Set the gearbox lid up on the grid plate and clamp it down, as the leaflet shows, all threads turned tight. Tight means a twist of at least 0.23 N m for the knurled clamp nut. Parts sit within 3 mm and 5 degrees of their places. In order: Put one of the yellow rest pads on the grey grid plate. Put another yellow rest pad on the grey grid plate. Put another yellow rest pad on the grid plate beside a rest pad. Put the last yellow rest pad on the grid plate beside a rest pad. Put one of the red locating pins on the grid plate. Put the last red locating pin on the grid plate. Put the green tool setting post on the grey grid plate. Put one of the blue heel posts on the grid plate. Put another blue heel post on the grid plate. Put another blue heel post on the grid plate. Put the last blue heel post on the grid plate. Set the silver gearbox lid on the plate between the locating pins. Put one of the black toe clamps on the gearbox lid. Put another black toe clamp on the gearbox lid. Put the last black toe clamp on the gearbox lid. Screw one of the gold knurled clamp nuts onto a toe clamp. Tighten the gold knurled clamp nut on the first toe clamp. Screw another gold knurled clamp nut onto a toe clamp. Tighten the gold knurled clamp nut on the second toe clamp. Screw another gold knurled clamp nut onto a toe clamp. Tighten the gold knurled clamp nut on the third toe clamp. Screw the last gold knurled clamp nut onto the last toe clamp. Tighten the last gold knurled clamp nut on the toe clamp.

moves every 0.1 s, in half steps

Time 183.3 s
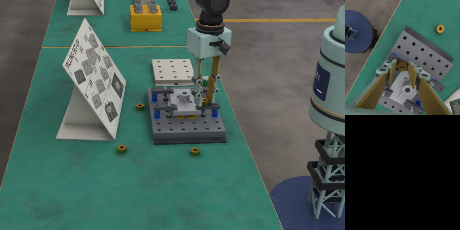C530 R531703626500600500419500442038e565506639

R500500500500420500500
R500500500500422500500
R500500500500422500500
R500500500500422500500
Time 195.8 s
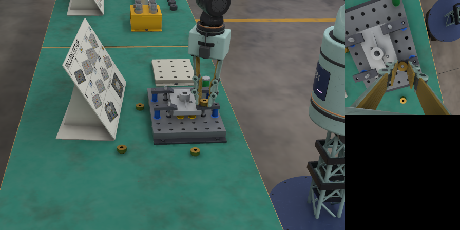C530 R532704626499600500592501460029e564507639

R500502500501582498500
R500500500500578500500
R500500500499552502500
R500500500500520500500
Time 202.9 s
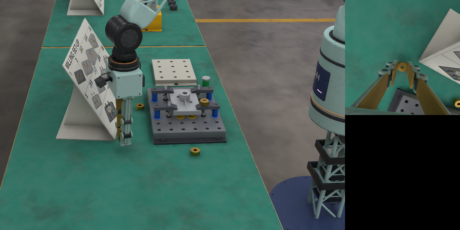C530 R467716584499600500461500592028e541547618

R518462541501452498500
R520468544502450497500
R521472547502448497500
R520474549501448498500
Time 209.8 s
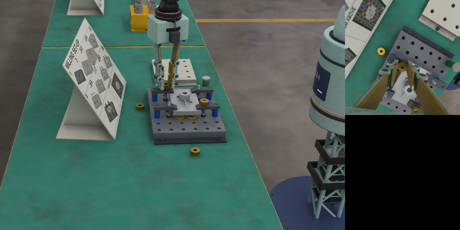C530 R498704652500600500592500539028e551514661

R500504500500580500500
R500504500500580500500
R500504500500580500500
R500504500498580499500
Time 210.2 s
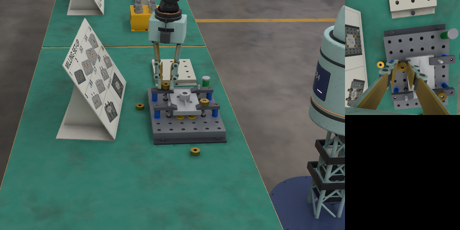C530 R499704652500600500598500478028e551514661

R500504500500580500500
R500504500500578500500
R500504500500578500500
R500504500500580500500
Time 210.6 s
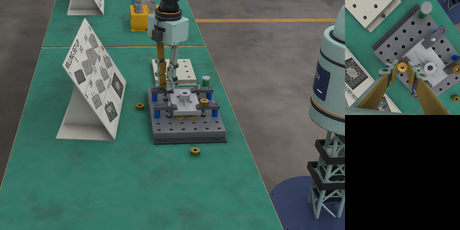C530 R499704652500600500568500426028e551514661

R500504500500570500500
R500504500500540500500
hold
hold
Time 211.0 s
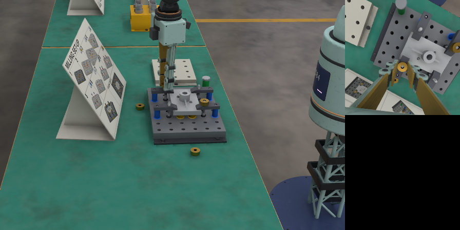C530 R499704652500600500540500408028e551514661

R500504500500500500510
R500504500500500500509
hold
hold
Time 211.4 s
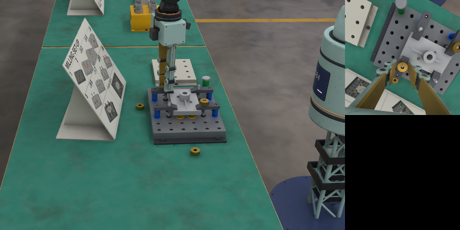C530 R499704652500600500540500408038e551514661

hold
R500498500500476500500
R500500500500442500500
R500500500500424500500
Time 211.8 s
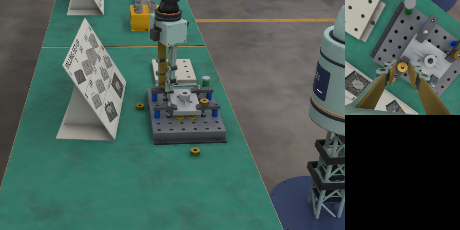C530 R499704652500600500559500419037e551514661

R500500500500422500500
R500498500500422500500
R500498500500420500500
R500500500500422500500
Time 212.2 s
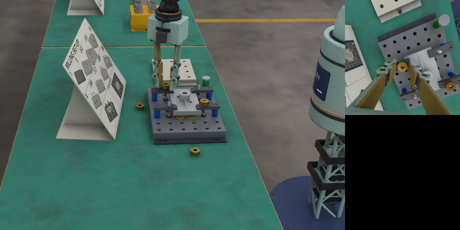C530 R499704652500600500595500468037e551514661

R500500500500422500500
R500500500500422500500
R500500500500422500500
R500500500500422500500
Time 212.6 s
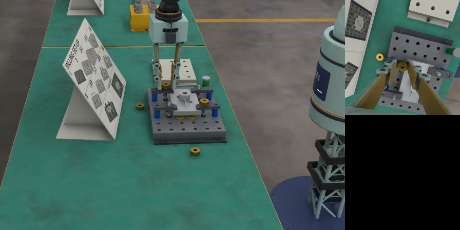C530 R499704652500600500596500528037e551514661

R500500500500420500500
R500498500500422500500
R500498500500422500500
R500500500500422500500
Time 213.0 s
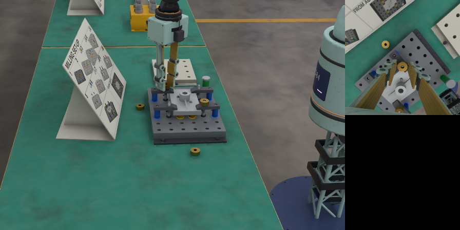C530 R499703652500600500562500578037e551513661

R500500500501422498500
R500500500501422498500
R500500500500422500500
R500500500499420502500
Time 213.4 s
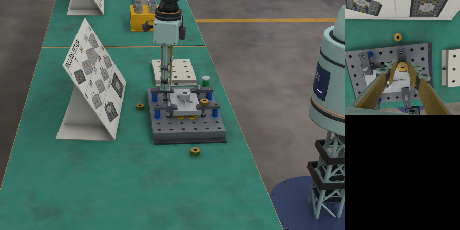C530 R499704652500600500506500600037e551514661

R500500500500422500500
R500498500500422500500
R500500500500422500500
R502500501500422500500
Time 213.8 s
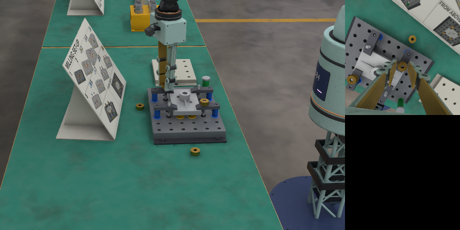C530 R499703652500600500447500585037e551514661

R500500500500422500500
R499498502500422500500
R500498500500422500500
R500500500500422500500
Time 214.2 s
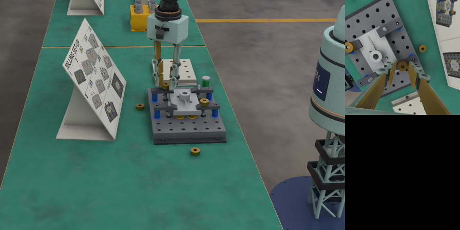C530 R499703652500600500411500546037e551513661

R500500500500422500500
R500500500500422500500
R500500500500422500500
R500500500500422500500
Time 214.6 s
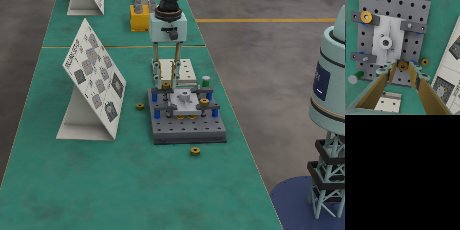C530 R499703652500600500402500479037e551513661

R500498500500422500500
R500498500499422502500
R500500500499422502500
R500500500500422500500
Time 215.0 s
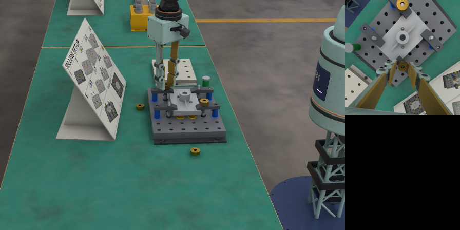C530 R499703652500600500432500426037e552513661

R500500500500422500500
R500500500500422500500
R500498500500426500500
R500500500500452500500
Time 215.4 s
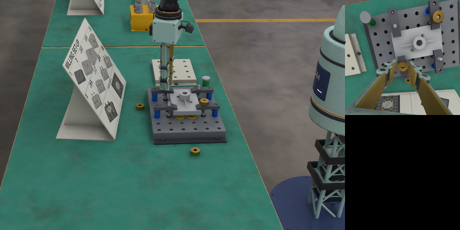C530 R499703652500600500486500401037e552513661

R500500500
R500500500500498500500
R500500500500500500463
hold
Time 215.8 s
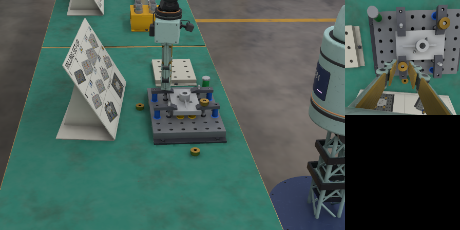C530 R499703652500600500494500400037e552513661

hold
hold
R500500500500504500500
R500500500500532500500
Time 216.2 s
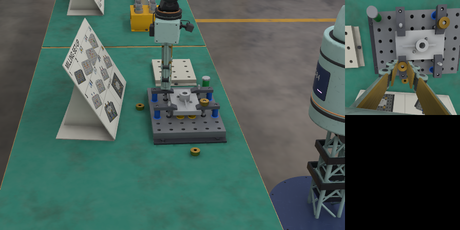C530 R499703652500600500492500400028e552513661

R500500500500564500500
R500500500500576500500
R500500500500578500500
R500500500500578500500
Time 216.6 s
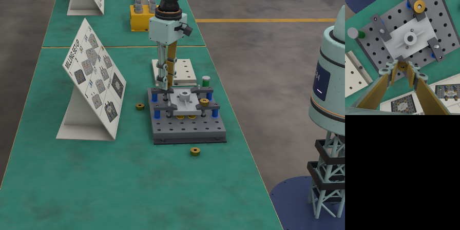C530 R499703652500600500442500419028e552513661

R499500502500578500500
R499500502500578500500
R500500500500580500500
R500500500500580500500
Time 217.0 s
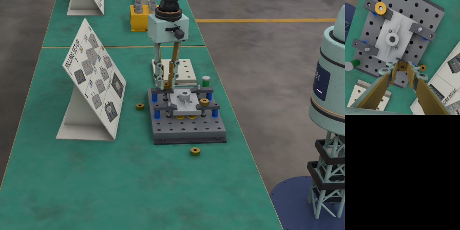C530 R499703652500600500405500468028e552513661

R500500500500578500500
R501500503500578500500
R501500503500578500500
R501500503498578499500
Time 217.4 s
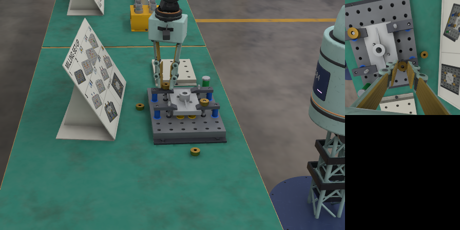C530 R498703652500600500404500528028e552513661

R502500501500578500500
R502500501501580498500
R502500501501580498500
R502500501500578500500
